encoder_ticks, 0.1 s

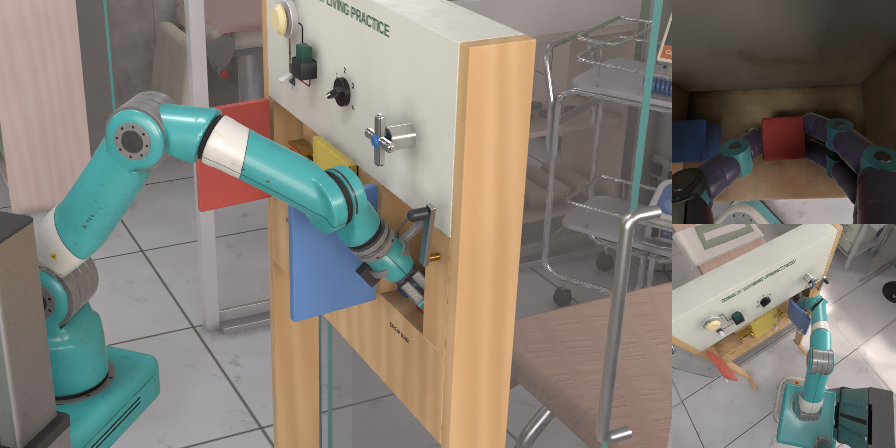R joints 85 27 86 24 49 15, 201 -515 1020, 45 -44 -78, -70 -71 0, 21, tips 0 -18 122, 10 17 123, -10 18 123. Torso joints 504. Camera -1133 -884 1766, 85 32 -42, 35 -94 0
3010,2350,3026,2322,2605,2220,21,0,-18,122,10,17,123,-10,18,123,504

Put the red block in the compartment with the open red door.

3011,2348,3026,2320,2608,2220,5,0,-5,117,10,6,119,-10,8,120,505
